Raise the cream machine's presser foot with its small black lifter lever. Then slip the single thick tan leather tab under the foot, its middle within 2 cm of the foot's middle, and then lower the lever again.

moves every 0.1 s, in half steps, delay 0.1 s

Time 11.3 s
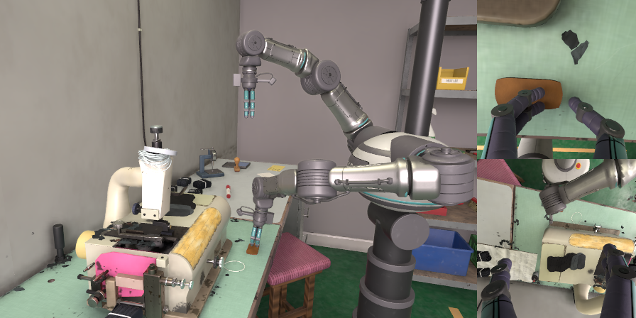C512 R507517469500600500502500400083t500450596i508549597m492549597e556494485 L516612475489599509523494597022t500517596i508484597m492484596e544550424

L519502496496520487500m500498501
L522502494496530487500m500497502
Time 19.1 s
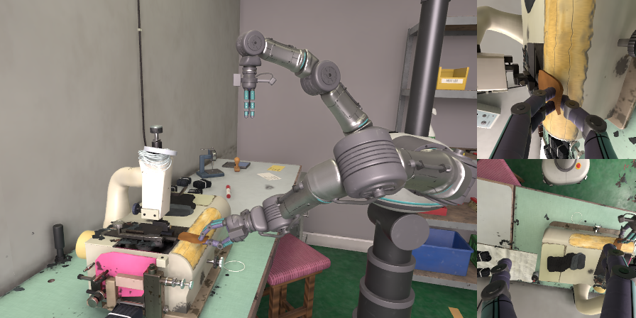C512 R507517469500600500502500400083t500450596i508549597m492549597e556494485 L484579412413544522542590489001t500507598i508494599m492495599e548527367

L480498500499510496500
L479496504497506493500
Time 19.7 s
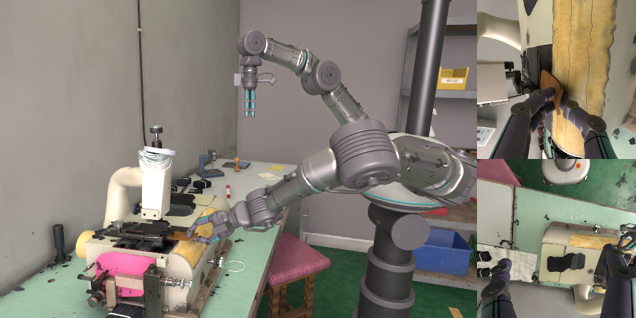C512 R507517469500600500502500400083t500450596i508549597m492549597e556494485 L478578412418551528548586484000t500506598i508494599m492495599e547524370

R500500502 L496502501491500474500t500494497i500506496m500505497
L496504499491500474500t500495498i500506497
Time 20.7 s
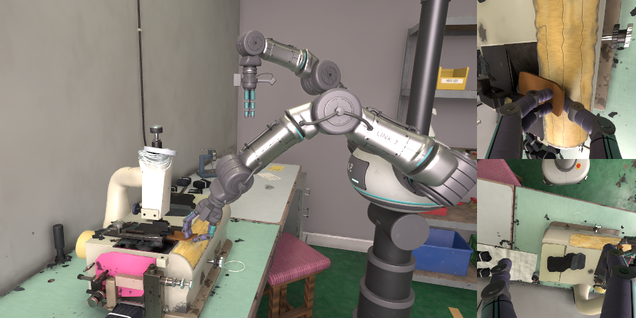C512 R507517469500600500502500400083t500450596i508549597m492549597e556494485 L477579412452586517582551473006t500509595i508491596m492492596e545511406

L500508500495500485500t500511500i500494500m500492500
L498508500496500491500t500507500i500494500m500492501
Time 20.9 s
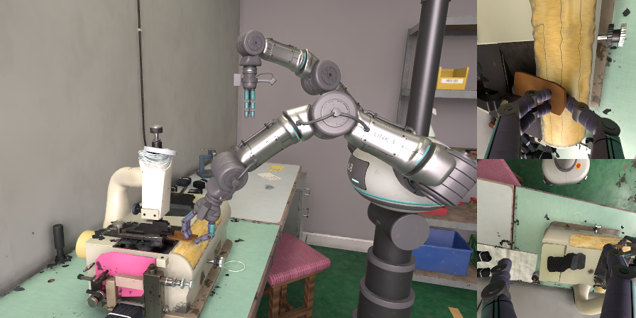C512 R507517469500600500502500400083t500450596i508549597m492549597e556494485 L477579412457589514585545472013t500514596i508490596m492490595e544513409

L496506499t500508500i500491501m500489501
L494506499t500502501i500491501m500490501
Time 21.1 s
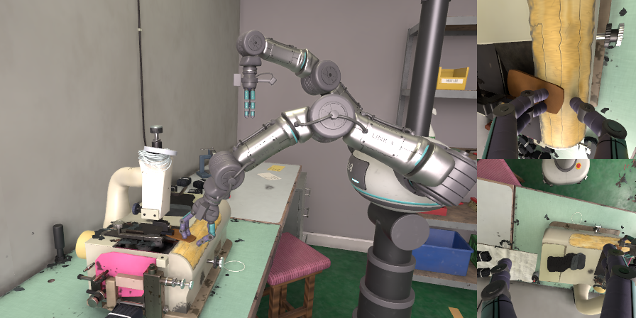C512 R507517469500600500502500400083t500450596i508549597m492549597e556494485 L477580412459590513586543471022t500519595i508486595m492485596e544515410

L494506499t500503500i500488500m500488500
Lt500502500i500489500m500489500
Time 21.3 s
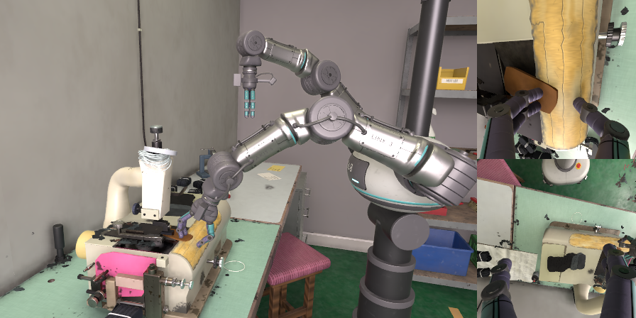C512 R507517469500600500502500400083t500450596i508549597m492549597e556494485 L476580412459590513586543471030t500522596i508481596m492479596e543516410

L498504500t500502500m500496500
Li500500501m500502501
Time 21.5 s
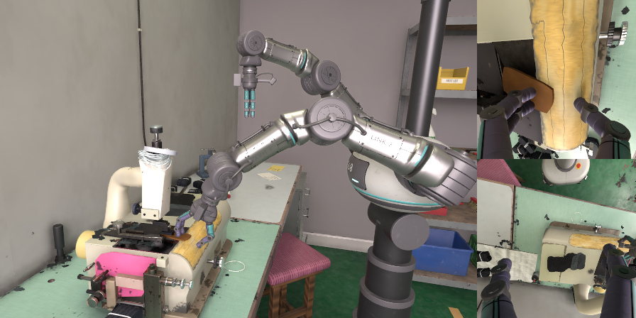C512 R507517469500600500502500400083t500450596i508549597m492549597e556494485 L476580412460591513586542471038t500523596i508474596m492473596e543516410

Li500504501m500505501
Lt500501501
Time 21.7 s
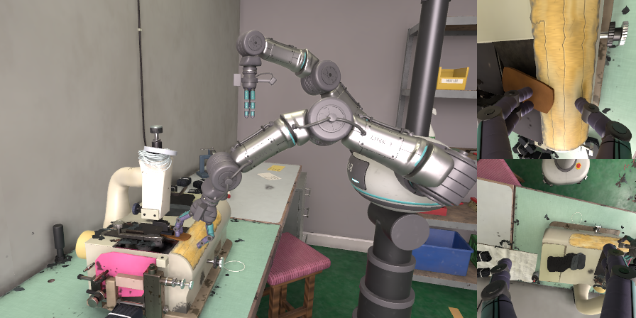C512 R507517469500600500502500400083t500450596i508549597m492549597e556494485 L476580412460591513586542471038t500523596i508473596m492474597e543516410

hold
L498496500
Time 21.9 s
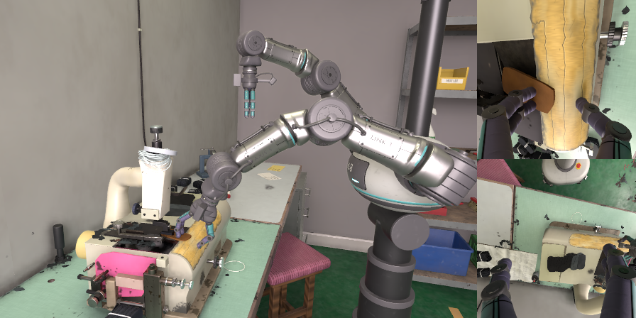C512 R507517469500600500502500400083t500450596i508549597m492549597e556494485 L476580412460591513586542471037t500524596i508476597m492476597e543516410

L500490500500498500500t500502501i500501500
L517492497500492500500t500501500m500500499
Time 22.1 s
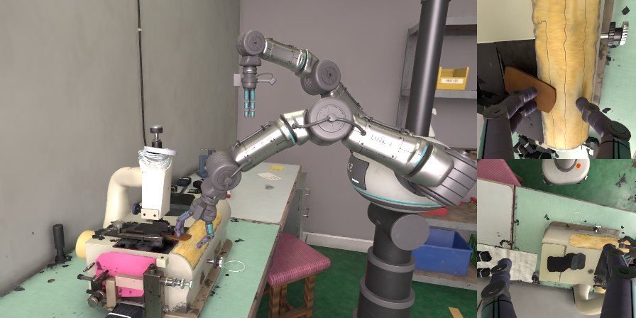C512 R507517469500600500502500400083t500450596i508549597m492549597e556494485 L476579412460591513586542472037t500525596i508476597m492477597e543516410

L538498495500488500500t500501500i500499500m500499500
L543506498502488500500
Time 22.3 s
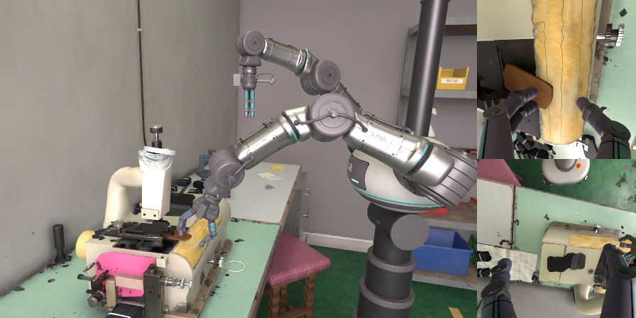C512 R507517469500600500502500400083t500450596i508549597m492549597e556494485 L479579412459591511587542475037t500525597i508477597m492477597e544514411

L535512499502488502500
L516514499m500499500
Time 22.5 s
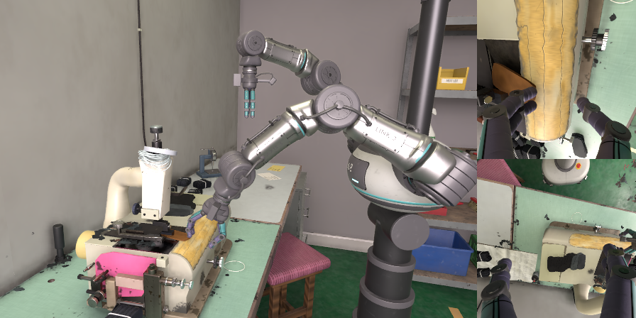C512 R507517469500600500502500400083t500450596i508549597m492549597e556494485 L483580412459590510588543479038t500526597i508476597m492476597e546510412

L500510500
L489504502
